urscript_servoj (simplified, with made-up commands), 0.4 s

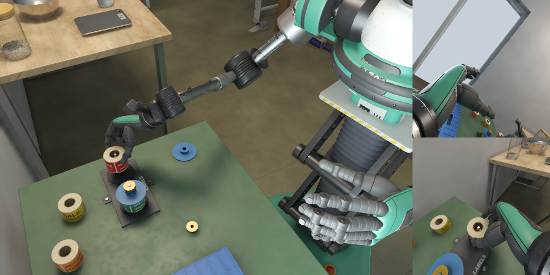R joints 32 28 -18 90 -5 -80 106, 632 -350 99, 56 13 -82, 19 -98 -2, 35, tips 16 12 124, 16 78 125, 6 45 63, -10 43 56, -22 42 51. L joints 8 22 5 132 58 -34 53, 497 140 377, 41 -91 -2, -86 -38 -34, 96, tips 15 12 123, 21 -106 124, 4 -106 125, -13 -107 122, -28 -104 102. Torso joints 278. Camera 796 263 749, -43 -56 -71, -79 61 0
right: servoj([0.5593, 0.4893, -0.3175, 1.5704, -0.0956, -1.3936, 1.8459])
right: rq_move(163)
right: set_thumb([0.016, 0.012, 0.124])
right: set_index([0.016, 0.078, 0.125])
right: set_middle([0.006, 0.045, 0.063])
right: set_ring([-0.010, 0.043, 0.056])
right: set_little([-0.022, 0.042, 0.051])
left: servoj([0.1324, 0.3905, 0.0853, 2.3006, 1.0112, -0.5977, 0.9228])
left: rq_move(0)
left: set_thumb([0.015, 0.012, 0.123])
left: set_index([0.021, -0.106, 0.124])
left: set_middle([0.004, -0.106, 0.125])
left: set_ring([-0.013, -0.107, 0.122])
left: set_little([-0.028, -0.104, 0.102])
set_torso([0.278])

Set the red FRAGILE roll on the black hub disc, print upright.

right: servoj([0.5449, 0.4863, -0.3188, 1.5601, -0.1050, -1.3724, 1.8570])
right: rq_move(204)
right: set_thumb([0.018, 0.037, 0.120])
right: set_index([0.018, 0.054, 0.120])
